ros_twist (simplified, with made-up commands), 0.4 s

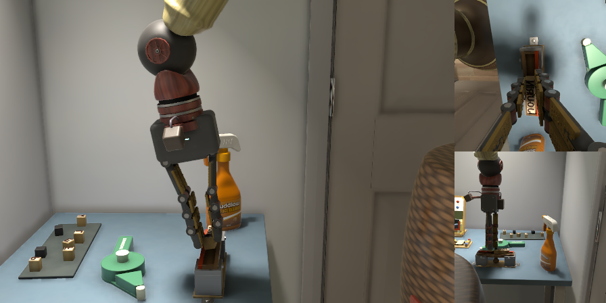R 444 -206 85, -18 4 -98, 96 -22 -18, 15. Base. Camera 542 492 381, -18 -95 -24, -98 19 -1

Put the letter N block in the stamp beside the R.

twist: {linear: {x: -0.002, y: 0.001, z: -0.013}, angular: {x: 0.00, y: 0.00, z: 0.00}}
gripper: {position: 0.000}
cmd_vel: {linear: {x: 0.000, y: 0.000}, angular: {z: 0.000}}
